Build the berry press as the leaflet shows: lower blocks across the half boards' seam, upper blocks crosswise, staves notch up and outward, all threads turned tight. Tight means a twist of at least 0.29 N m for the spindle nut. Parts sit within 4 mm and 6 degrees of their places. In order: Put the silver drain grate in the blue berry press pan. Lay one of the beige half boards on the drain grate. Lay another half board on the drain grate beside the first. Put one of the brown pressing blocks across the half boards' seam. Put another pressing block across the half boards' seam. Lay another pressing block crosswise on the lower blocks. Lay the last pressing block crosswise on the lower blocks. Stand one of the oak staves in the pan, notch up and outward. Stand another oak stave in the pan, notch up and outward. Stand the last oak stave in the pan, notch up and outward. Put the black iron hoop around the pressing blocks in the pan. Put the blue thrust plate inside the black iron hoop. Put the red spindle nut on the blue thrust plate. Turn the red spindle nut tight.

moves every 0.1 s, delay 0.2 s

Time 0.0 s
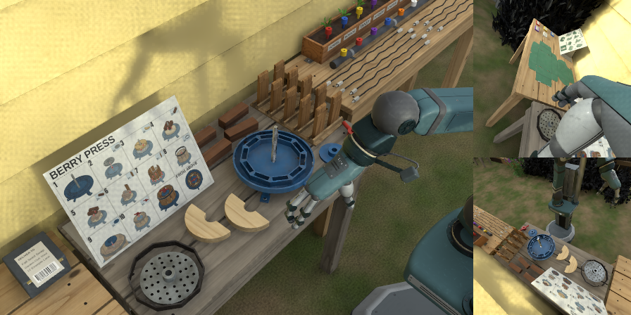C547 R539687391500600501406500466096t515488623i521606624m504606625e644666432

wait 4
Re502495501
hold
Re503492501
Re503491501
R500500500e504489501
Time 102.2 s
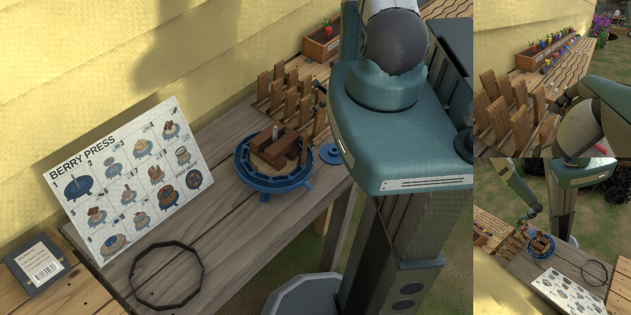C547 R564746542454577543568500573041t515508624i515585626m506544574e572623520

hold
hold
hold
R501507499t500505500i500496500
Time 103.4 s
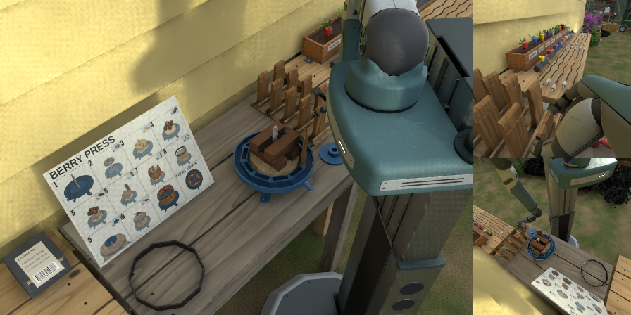C547 R566755544453575546570500571028t515517624i515575626m506544574e573632519

Rt500504500i500495499m500500499
R500498500m500500497
R500491500t501506499
R500481499500501501500t501505499m500500497
R498470497499501502500
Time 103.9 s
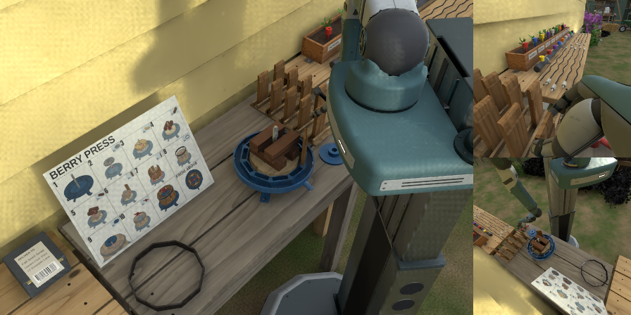C547 R566754544453575546570500571027t515517625i515573625m506544571e573631520

R495462493496502504500t500503500
R489454485490504508500
R483448477483506512500
R477447470478508514500i501497500
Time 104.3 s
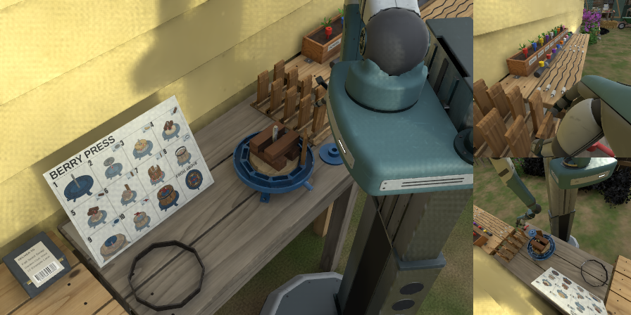C547 R564738541450575543572509568027t515516625i515573625m506544570e572613520

R473449465475510514500
R470453461473511513500
R466458458471511510500
R461468455468510507500
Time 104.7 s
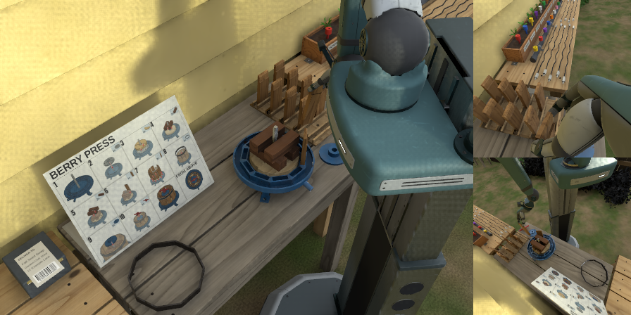C547 R555720529441576528575540553027t515517625i515574626m506544570e564580509

R457479453467509502500
R453495453468507497500
R452510454470505491500
R451522456471504485500
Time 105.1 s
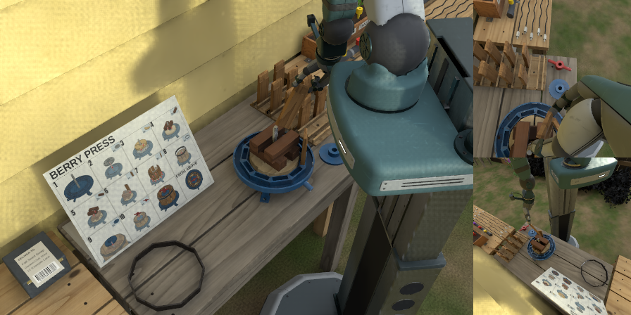C547 R537709507438579500578561514027t515517625i515574626m506544570e549562493

R455529459473504479500
R463535466477505475500
R472538475481507472500
R481535485486507474500
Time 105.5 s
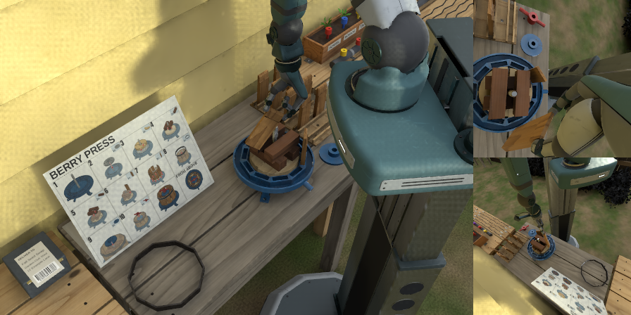C547 R521718490456586475590543491027t515517625i515574626m506544570e523575491

R488529491491507478500
R494521495495505485500
R497513497497503490500
R499506499
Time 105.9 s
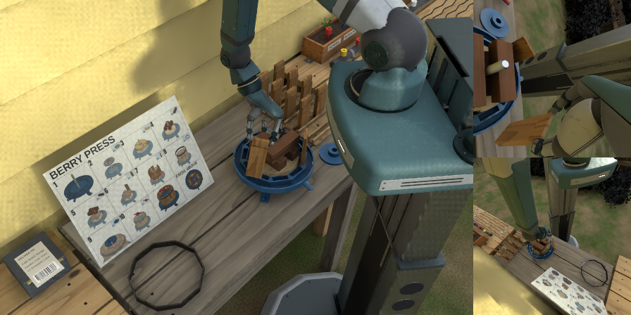C547 R514732483485591462597507476027t515517625i515574626m506544570e509596491

hold
R500500500500500500500
hold
hold
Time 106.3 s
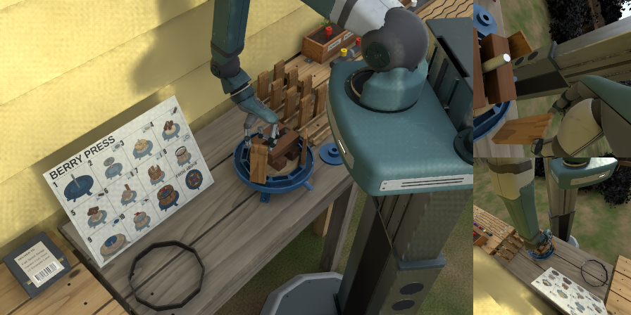C547 R514734482490591461597500475027t515517625i515574626m506544570e507599491

R502501503503504499500t501505499i500495499
R504503506507509499500t501507499i500493499m500500499
R506504509510513498500t501508499i501492499m500500497
R507504509511514498500
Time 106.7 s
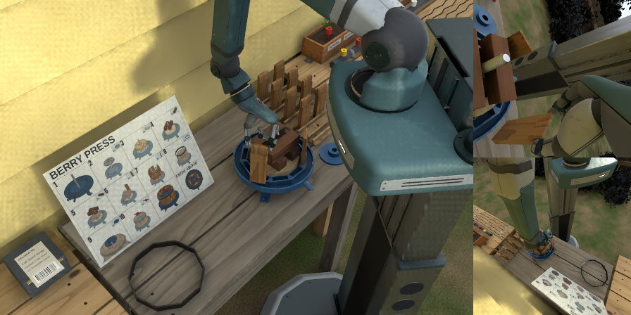C547 R514734483489593464596500471026t515517624i515573626m506544569e508599492

R505505506507510498500m500500497
R502507502503504499500m500501498
hold
hold
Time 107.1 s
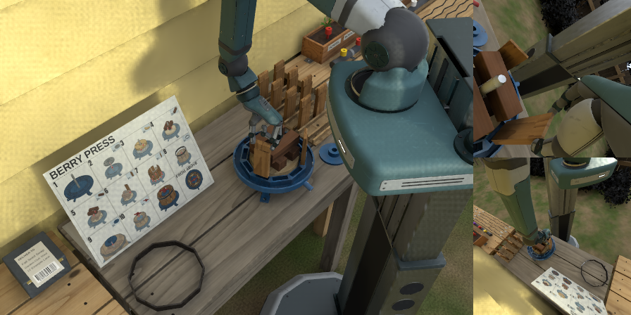C547 R517737487487596477590502456026t515517624i516573626m506544566e510599494

hold
hold
R500500501
R501499503500501500500
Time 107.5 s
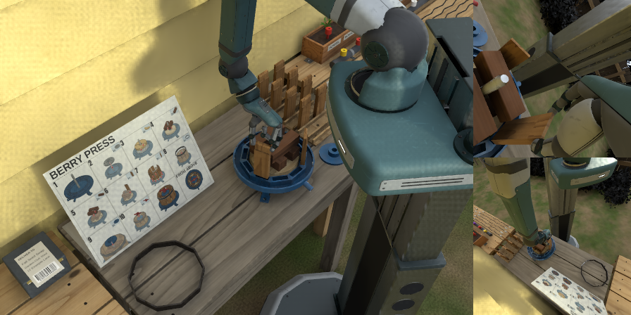C547 R516738487487597477590502456026t515517624i516573626m506545565e510599494

R502499503500502500500
hold
R501501501
R500503500
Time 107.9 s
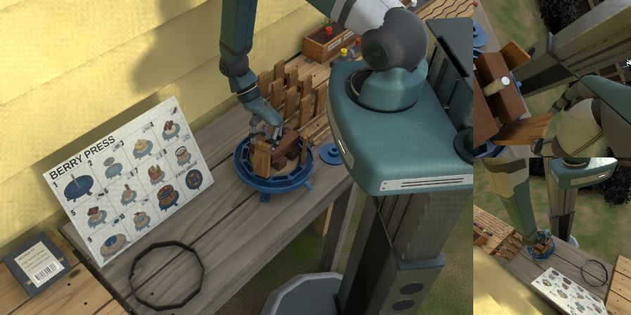C547 R517737488487597478589502455026t515517624i516573626m506545565e511599494

R499505500
R500506500
R500505499
R500504499
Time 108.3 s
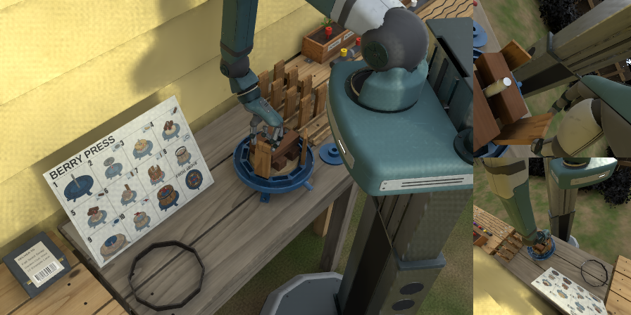C547 R517739488487597478589502455026t515517624i516573626m506545565e510601495

R499505499500499500500
R499506500
R500506499499499501500
R500506499
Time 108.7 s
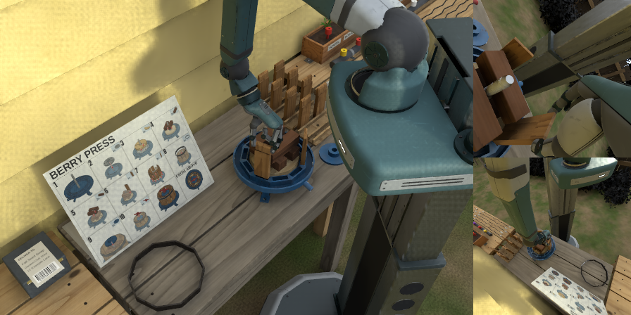C547 R517741488487596477590502456026t515517624i515573626m506545565e510602495

R500506499500499500500
R500506499500499500500
hold
hold
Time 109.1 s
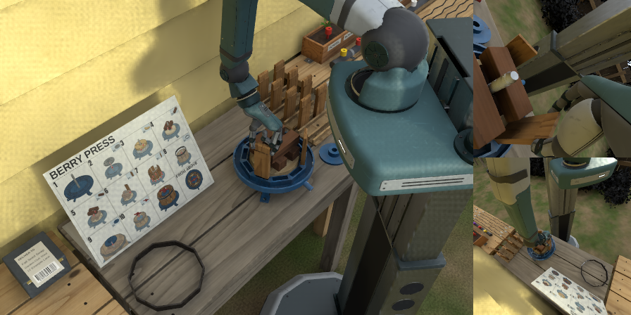C547 R517743487486596477590502457026t515517624i515573626m506545565e510604495

R500501500500500500500
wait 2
R500499500
R500496500
R500495500
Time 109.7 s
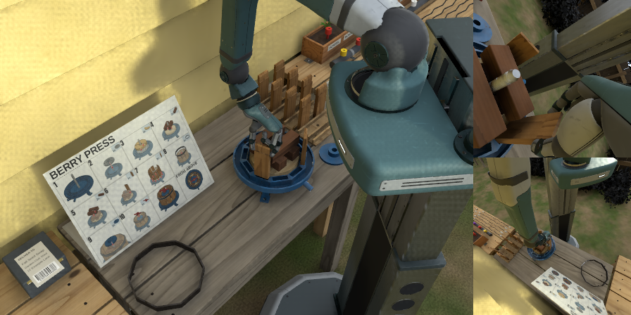C547 R517743487486596476590502457026t515517624i515573626m506545565e510604495

R500494499
hold
hold
hold
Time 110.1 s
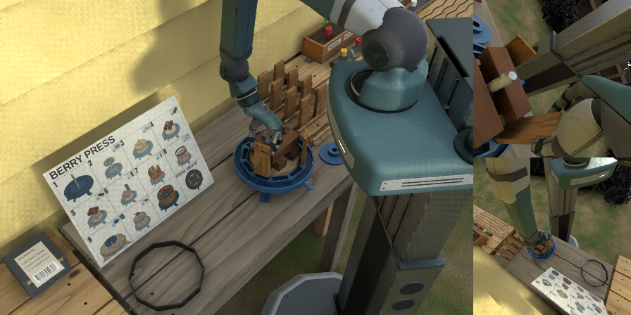C547 R517741487486596477590502457026t515517624i516573626m506545565e510602494

hold
hold
R500501499
R500501499500499500500
hold
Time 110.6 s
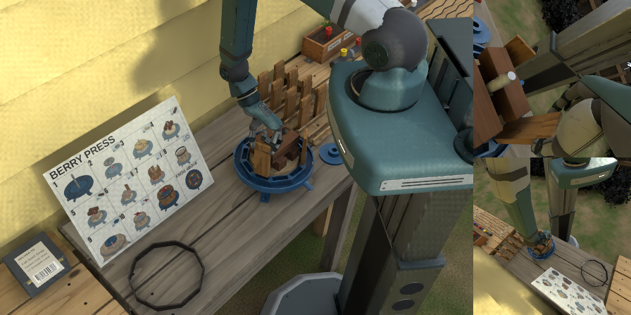C547 R517741487486596477590502457026t515517624i516573626m506545565e510602494

R500502500
R500504500500500500500
R500506500
R500506500
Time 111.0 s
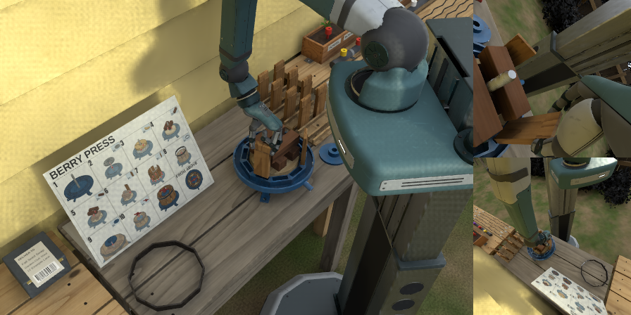C547 R517742487486596476591502458026t515517624i516573626m506545565e509603495

R500504500
R500503501
R500504501
R500505501499500500500
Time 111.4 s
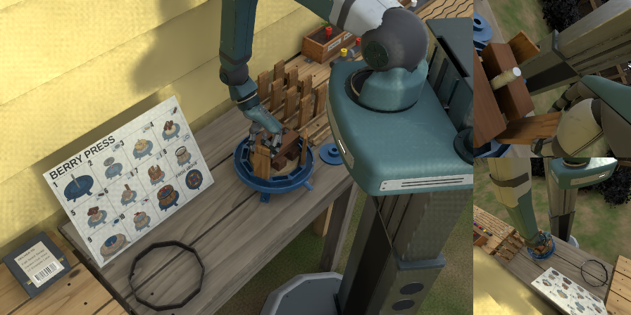C547 R517744487486596476591502458026t515517624i516573626m506545565e509605495

R501505501
R501505501
R500504501
R500503501
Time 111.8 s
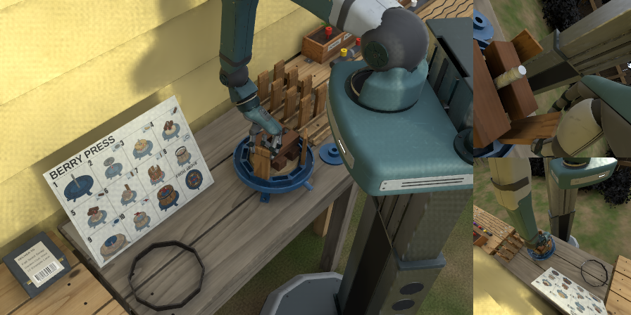C547 R517746487486596475591502458026t515517624i516573626m506545565e509608496

hold
hold
hold
R500500500t500504500i500496500
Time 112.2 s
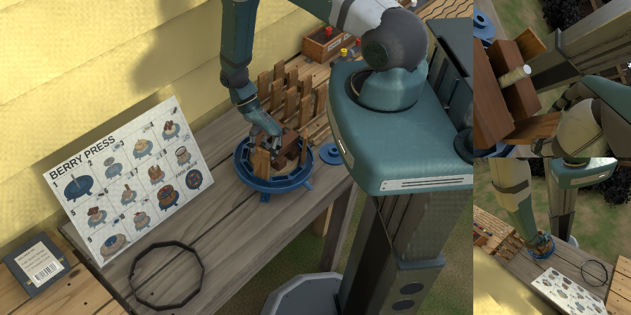C547 R517747488486596475590502457027t515517624i516573626m506545565e509609496

Rt501500500i500499500
Rt500498500i500502500
Rt500496500i500504500
Rt499490500i500512500m500499502
Rt500492500i500510499m500499505
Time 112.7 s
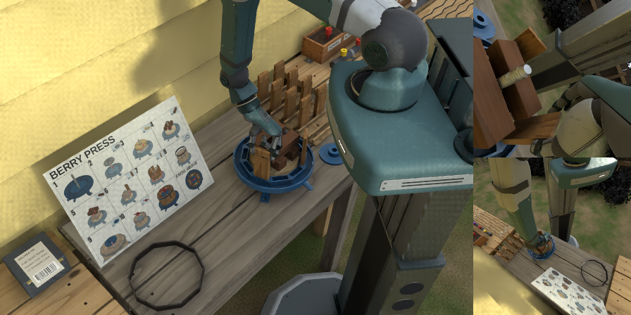C547 R517747488486596475590502457030t516515625i515575626m506545565e509609496

Rt500496500i500506499m500500506
Rm500500506
R499497497499498500500t500501500
R496491491499496500500
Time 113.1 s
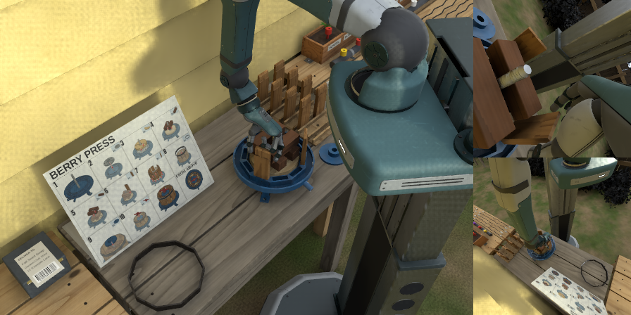C547 R517747488486596475590502457041t515508625i515585625m506544572e509609496

R494483487500494501500m500500501
R494478487501493504500m500500501
R501478496502494509500
R512482512504496516500
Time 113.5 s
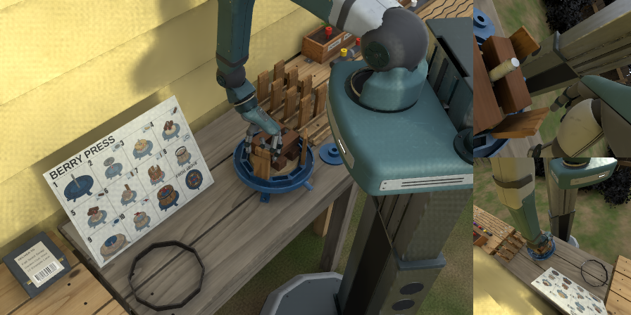C547 R514740483485595474594506466041t515509625i515585625m506544574e507602491

R523489530507497522500
R531495545512497525500
R535499552517496524500
R535502555521494521500
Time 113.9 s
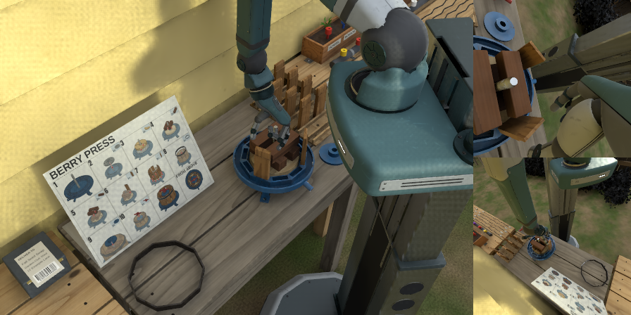C547 R522736494460590482590534472041t515509625i515585625m506544574e522590500

R534505556525491516500
R534508556527489512500
R535509556528487507500
R537509556529486502500
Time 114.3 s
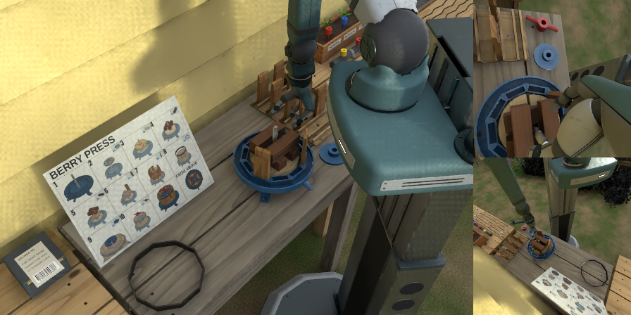C547 R536737518439579504579561498041t515509625i515585625m506544574e545590511

R539509556530486497500
R540510557531485493500
R539511556530485489500
R538513555529485485500
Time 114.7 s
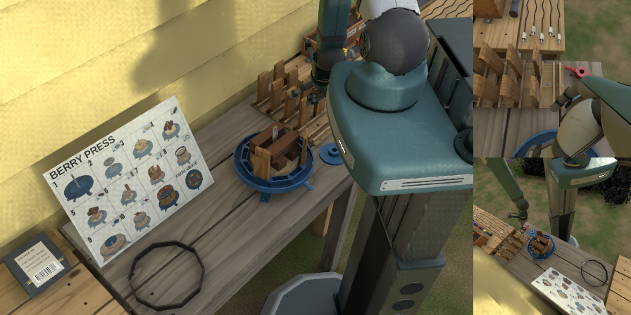C547 R551740542438575523577551539041t515509625i515585625m506544574e561599517

R535513550526487483500
R530512543522489483500
R523510533517492486500
R516508522512495490500
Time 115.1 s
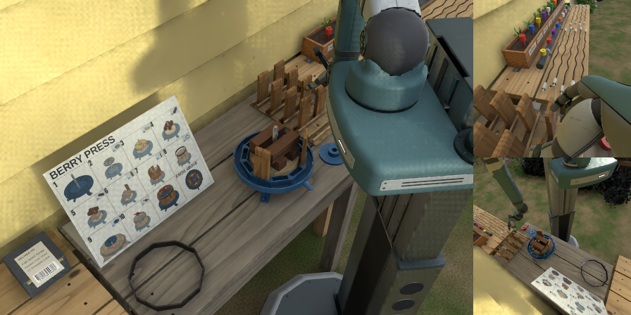C547 R565745564449577539573515567041t515509625i515585625m506544574e572614520

R509505512507498495500
R504502505
hold
hold
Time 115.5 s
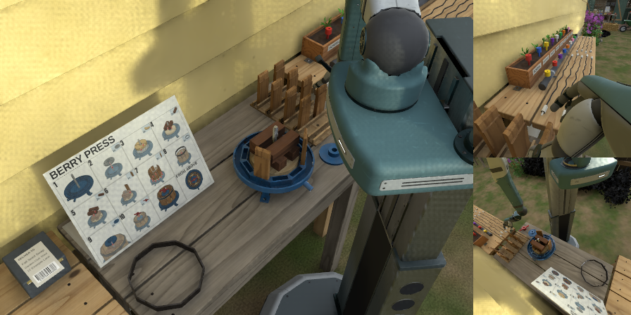C547 R569747570454576546571500571041t515509625i515585625m506544574e574621520

hold
R500508500t500504500i500495500
R500515501
R500519500i500495500
R500516500t500503500i500495500
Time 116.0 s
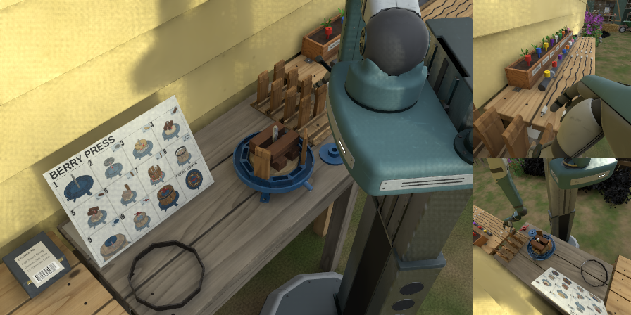C547 R569749570454576546571500571037t515510625i515582625m506544574e574624520

R500510500t500503500i500495500
Rt500503500i500495500
Rt500504500i500495500
Rt500504500i500495500
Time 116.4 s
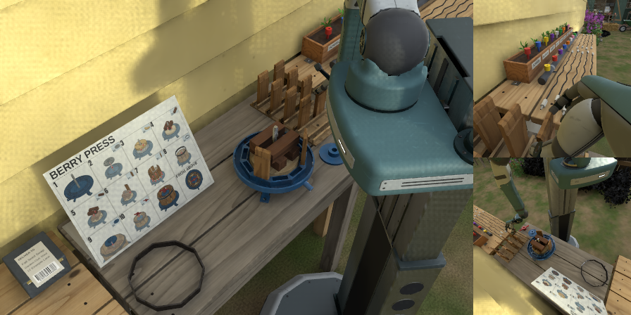C547 R569755570454576546571500571030t515515625i515576625m506544574e574629520

Rt500504500i500499500
Ri500497499m500500499
R500499500i500496499m500500497
R500491500t500504499i500495499
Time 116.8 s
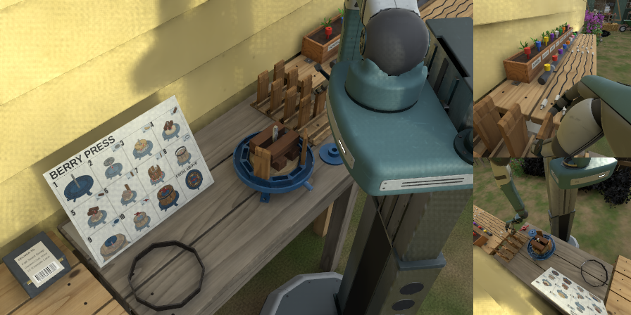C547 R569755570454576546571500571027t515517625i515574625m506544574e574629520

R500482499500500499500i500496500m500500497
R500474495500498497500
R500470489499495493500t500503500m500500498
R499473478497488485500m500500499
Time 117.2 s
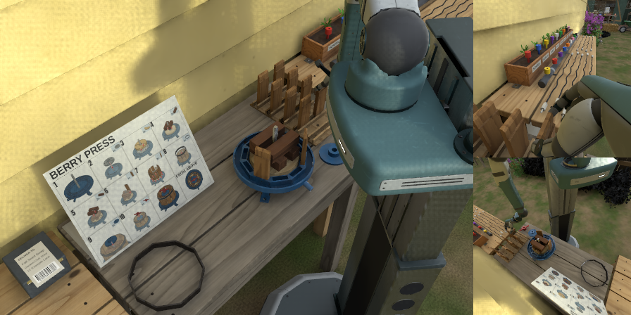C547 R569748570455577545570499571027t515517624i515573625m506544570e574622520

R498479468495482478500
R495485463495478474500
R492489462495475473500
R489493463495474473500
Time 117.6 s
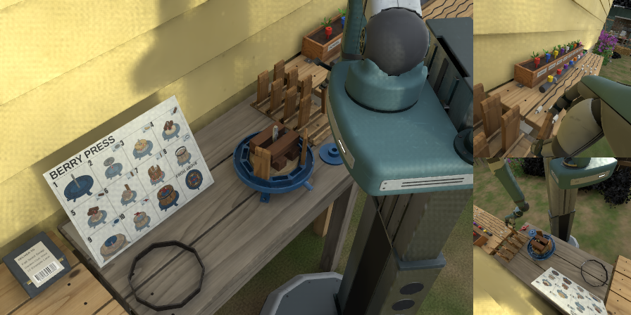C547 R570739557470590532550486586027t515516625i515573625m506544569e574609519

R486495466495473474500m500500501
R482496471497472475500i500497500
R479497474499471476500
R476497478501470476500
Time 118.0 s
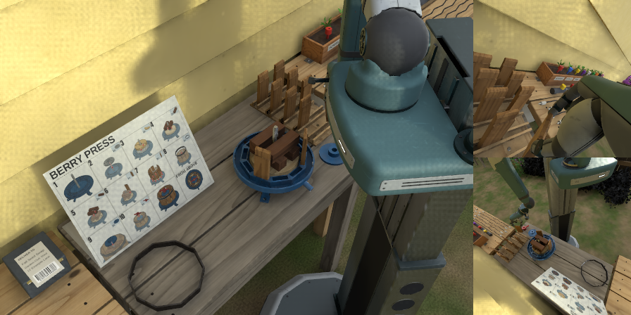C547 R565737541500598520501480598027t515516625i515573626m506544570e569604518

R473497482503470477500
R471498486505470478500
R470499488506470478500
R469499490508470478500
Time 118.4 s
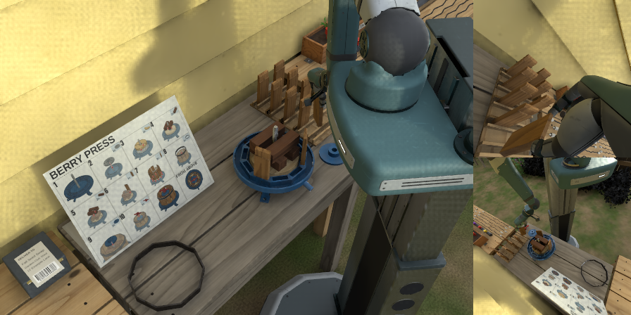C547 R556736535520594528459482590027t515516625i515573626m506544570e558605518

R469499490509471479500
R470499491510472480500
R472499492510475482500
R478500494508481486500
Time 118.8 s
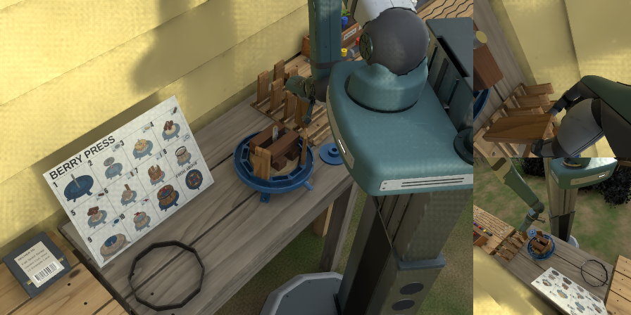C547 R543735532532579553419493559027t515516625i515573626m506544570e545608516

R485500496505487491500
R493499498503494495500
hold
R500500500500500500500
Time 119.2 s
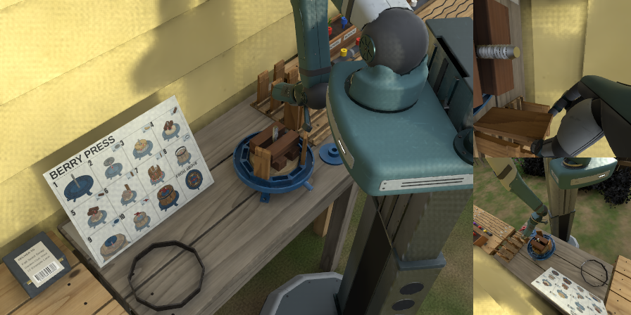C547 R538734531532571563411500545027t515516625i515573626m506544570e538610514

hold
R499500499t499504499i501495499
R498498496499500501500t499507499i501493498m500500498
R496496492499500503500t500507499m500500497
